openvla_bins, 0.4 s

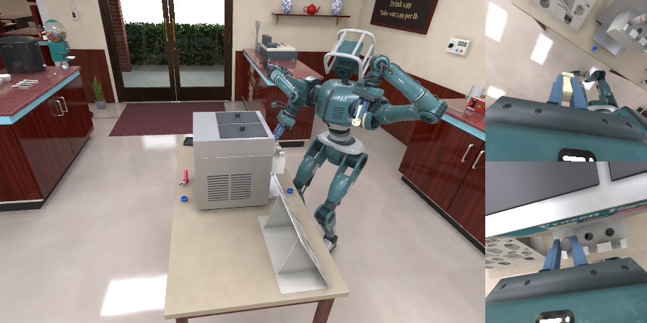R 161 -123 1360, -45 79 41, -15 -52 84, 21. L 486 -197 1165, -19 87 45, -43 -49 76, 13. Base. Camera 944, 3 -85 -52

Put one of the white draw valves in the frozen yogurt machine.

128 134 132 128 128 128 0 128 128 128 128 128 128 1 128 128 128
